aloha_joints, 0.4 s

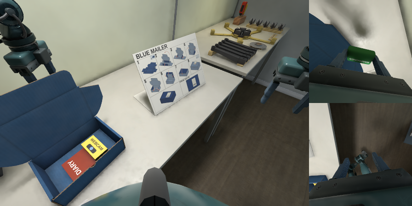R joints 100 74 -86 110 -82 102 -112, 400 -358 252, 0 0 -100, -50 -87 0, 68. L joints 101 58 -91 86 -85 99 -61, 498 357 251, 0 1 -100, 100 0 0, 74. Torso joints 382. Base. Head 0 44. Camera 111 0 533, 72 0 -70, 0 -100 0
[1.767, 1.010, -1.590, 1.504, -1.482, 1.725, -1.072, 0.68, 1.752, 1.283, -1.509, 1.920, -1.436, 1.775, -1.963, 0.62, 0.382, 0.000, 0.000, 0.000, 0.000, 0.769]

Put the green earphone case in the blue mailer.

[1.767, 1.009, -1.590, 1.503, -1.482, 1.725, -1.071, 0.64, 1.751, 1.283, -1.509, 1.919, -1.436, 1.775, -1.964, 0.62, 0.382, 0.005, -0.007, 0.073, 0.000, 0.769]
